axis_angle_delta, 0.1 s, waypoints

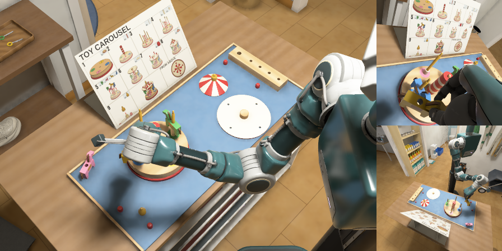R 513 -217 225, 9 0 -100, -6 -100 -1, 3, tips 15 34 124, 16 59 125, 7 45 62, -10 42 56, -22 42 51. Base. Camera 392 365 1193, -1 -56 -83, -100 2 1

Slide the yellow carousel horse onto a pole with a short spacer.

position: -2.3 -2.4 2.8; rotation: -0.01 0.02 1.00 12.9; gripper: 0.0; thumb: 0.1 0.9 -0.3; index: 0.1 -0.9 -0.3; middle: 0.0 0.0 0.0; ring: 0.0 -0.1 0.0; little: 0.1 -0.1 0.0
base: 0.0 0.0 0.0
